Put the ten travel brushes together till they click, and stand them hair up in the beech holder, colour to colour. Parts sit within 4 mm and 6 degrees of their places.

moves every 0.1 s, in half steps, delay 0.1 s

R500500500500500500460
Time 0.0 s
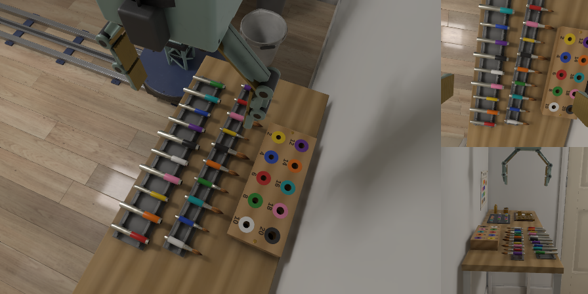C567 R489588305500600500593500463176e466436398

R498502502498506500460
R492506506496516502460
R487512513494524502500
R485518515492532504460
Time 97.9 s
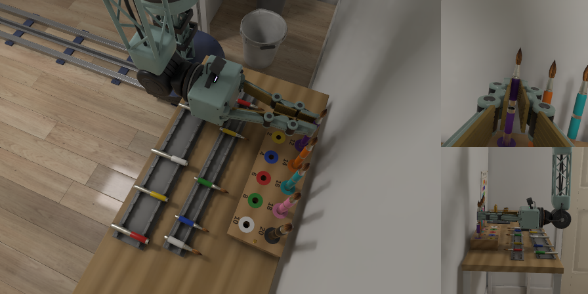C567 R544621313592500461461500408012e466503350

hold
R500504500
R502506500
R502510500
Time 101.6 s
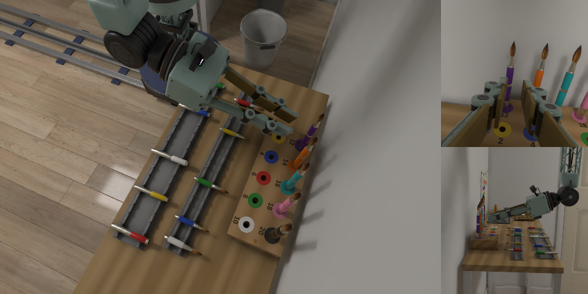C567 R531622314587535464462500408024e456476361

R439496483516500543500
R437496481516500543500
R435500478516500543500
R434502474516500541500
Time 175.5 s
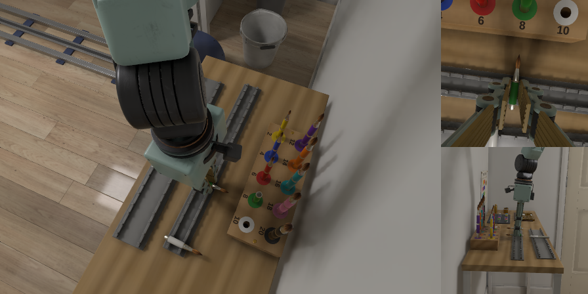C567 R492648289508600496459500409012e469473366

hold
hold
R500496500500500498500
R498482500498500494500
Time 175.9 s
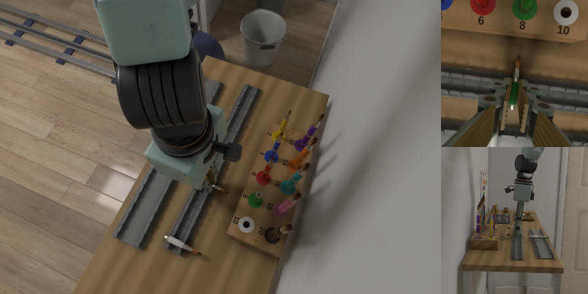C567 R492648289508600496459500409011e469473366

R496468500495500486500
R496460502491498478500
R496460502488498473500
R496460502488500471500
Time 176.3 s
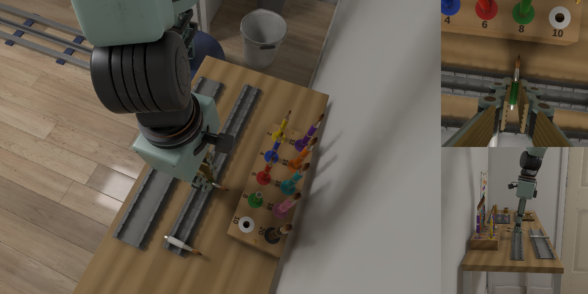C567 R491643289516598492459500409011e465467368

R496462500488500471500
R498466500490498468500
R500466498488498469500
R502466496488500469500
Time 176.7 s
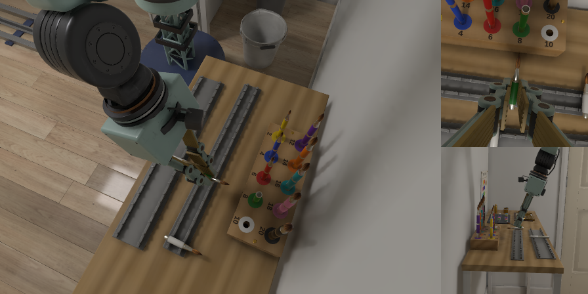C567 R491635290535592484460499409011e454461372

R506464496486500467500
R510464493486498463500
R518464491484498459500
R521466489484498457500
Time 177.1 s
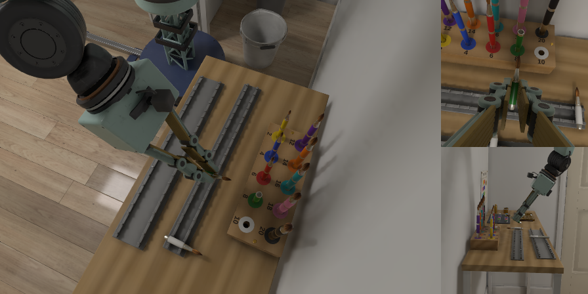C567 R492628289553581476460500409011e445459372

R525468487482498457500
R529472484482498457500
R535476484482498457500
R539480482482500457500
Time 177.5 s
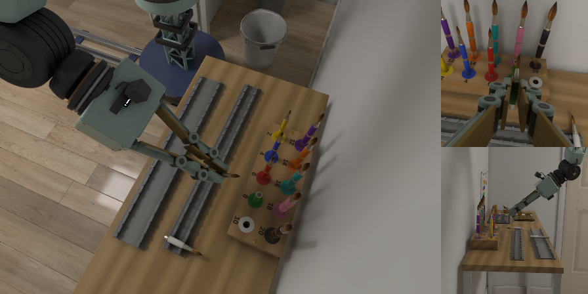C567 R497621287573560468460500408011e437465368

R541486482482500457500
R541490482482500457500
R539494482482498457500
R537498482482498457500
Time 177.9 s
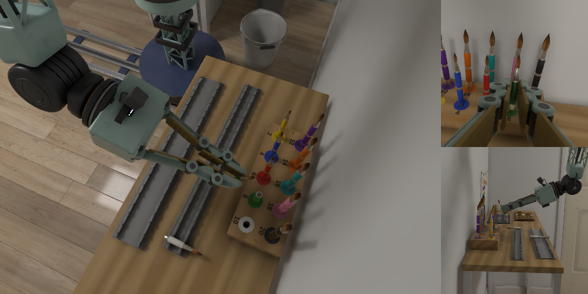C567 R506618283586535463461500408011e435479359

R535506484482500457500
R529512488482502457500
R520516493484502463500
R512516495488500473500
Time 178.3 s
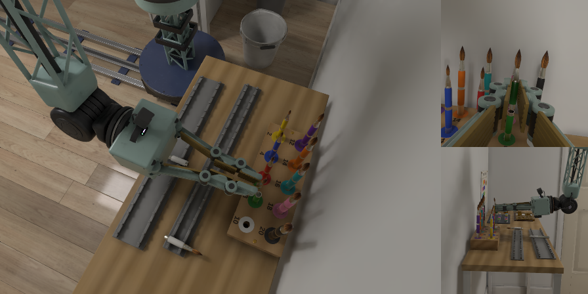C567 R513619280592506462462500408011e436501348

R506512498493500482500
hold
hold
hold
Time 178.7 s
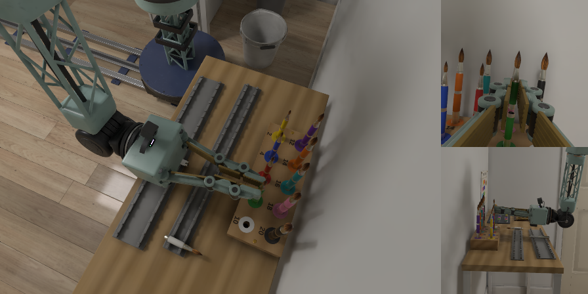C567 R514621279592491462462500408011e437515344

hold
R500504500
R502508498
R500512498
